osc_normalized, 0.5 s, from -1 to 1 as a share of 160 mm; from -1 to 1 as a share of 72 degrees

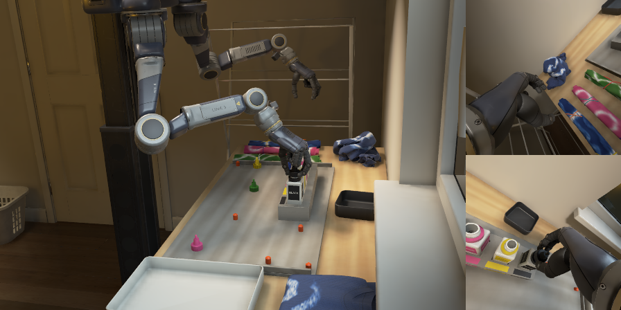R 493 -204 148, -1 2 -100, 99 -16 -1, 21, tips 14 28 124, 25 63 126, 6 64 125, -10 43 56, -22 42 51. L 463 458 228, 0 0 -100, -97 26 0, 60, tips 15 -9 124, 24 -84 125, 7 -84 125, -10 -40 66, -22 -39 60. Base. Camera 652 -1601 674, -22 92 -32, 97 22 -5

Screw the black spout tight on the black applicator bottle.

[-0.011, 0.006, -0.003, -0.007, -0.002, -0.568, 0.87, 0.013, 0.002, -0.001, -0.007, -0.003, -0.002, 0.000, 0.000, 0.000, 0.000, 0.000, 0.000, 0.000, 0.000, 0.000, 0.001, 0.003, -0.002, 0.000, 0.000, 0.000, -0.25, 0.000, 0.000, 0.000, 0.000, 0.000, 0.000, 0.000, 0.000, 0.000, 0.000, 0.000, 0.000, 0.000, 0.000, 0.000, 0.000, 0.000, 0.000]
